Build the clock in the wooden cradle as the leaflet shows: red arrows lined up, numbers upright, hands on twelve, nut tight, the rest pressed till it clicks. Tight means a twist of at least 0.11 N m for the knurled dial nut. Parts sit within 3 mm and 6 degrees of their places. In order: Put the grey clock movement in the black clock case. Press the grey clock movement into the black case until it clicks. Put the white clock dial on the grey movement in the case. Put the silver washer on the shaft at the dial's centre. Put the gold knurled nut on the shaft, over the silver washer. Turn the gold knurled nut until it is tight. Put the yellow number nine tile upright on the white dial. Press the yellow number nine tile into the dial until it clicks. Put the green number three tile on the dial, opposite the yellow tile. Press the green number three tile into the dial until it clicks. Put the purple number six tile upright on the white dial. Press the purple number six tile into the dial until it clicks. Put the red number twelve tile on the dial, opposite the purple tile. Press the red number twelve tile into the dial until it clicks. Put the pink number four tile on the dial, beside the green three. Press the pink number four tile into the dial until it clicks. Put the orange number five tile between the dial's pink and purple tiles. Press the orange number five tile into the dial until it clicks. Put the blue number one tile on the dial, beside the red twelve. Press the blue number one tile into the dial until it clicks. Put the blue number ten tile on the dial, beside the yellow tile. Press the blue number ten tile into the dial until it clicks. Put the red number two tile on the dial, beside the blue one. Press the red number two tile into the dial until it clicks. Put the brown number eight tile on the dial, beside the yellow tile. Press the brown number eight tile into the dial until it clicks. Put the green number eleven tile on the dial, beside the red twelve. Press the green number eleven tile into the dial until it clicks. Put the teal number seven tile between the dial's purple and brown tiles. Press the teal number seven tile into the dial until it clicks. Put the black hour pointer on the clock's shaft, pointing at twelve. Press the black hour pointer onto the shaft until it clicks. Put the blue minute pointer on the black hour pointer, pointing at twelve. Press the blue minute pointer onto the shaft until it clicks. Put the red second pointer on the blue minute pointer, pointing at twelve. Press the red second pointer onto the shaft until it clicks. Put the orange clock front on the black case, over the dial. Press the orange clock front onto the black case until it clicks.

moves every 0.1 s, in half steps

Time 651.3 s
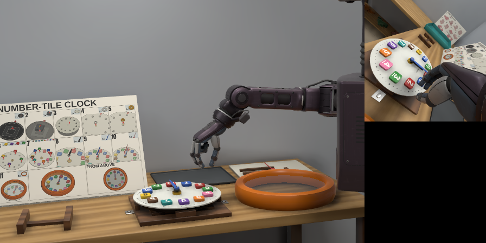C510 R514595657498600500402498481014t513526604i520553605m505553605r492534555l482533550e603557665

R582500587499502502500
R581500586499502502500
R581500586
R581498586500502500500
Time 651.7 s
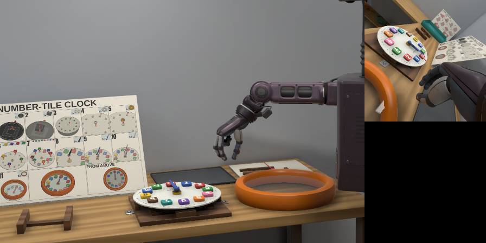C510 R529595673496600499402496482015t513525604i520553605m505553605r492534555l482533550e619553665

R581498586499502502500
R579500585501502503500
R581504586
R579508585502502501500
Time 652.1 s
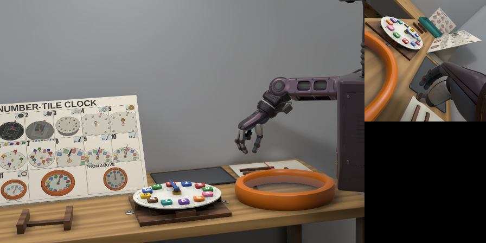C510 R545595691494600499402494483015t513525604i520553605m505553605r492534555l482533550e627550663

R575522580
R569542574500502500500
R554550557500502500500
R534544536
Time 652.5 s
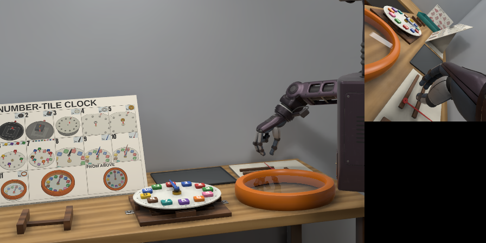C510 R561602709493600498401493485015t513525604i520553605m505553605r492534555l482533550e626551663

R519530519502500501500
hold
hold
hold
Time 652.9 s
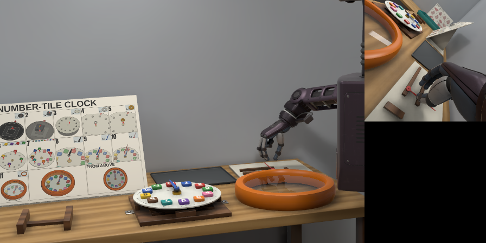C510 R564606712493600499401493485015t513525604i520553605m505553605r492534555l482533550e625553664

hold
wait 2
R498500496
hold
hold
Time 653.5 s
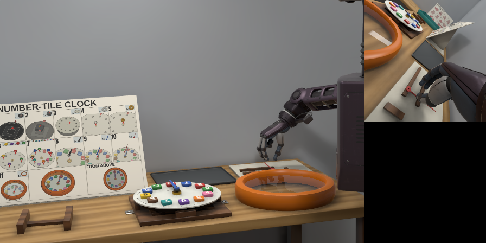C510 R564606711493600499401493485015t513525604i520553605m505553605r492534555l482533550e625553663

hold
R499508497
R501520498
R500528500
R498530499
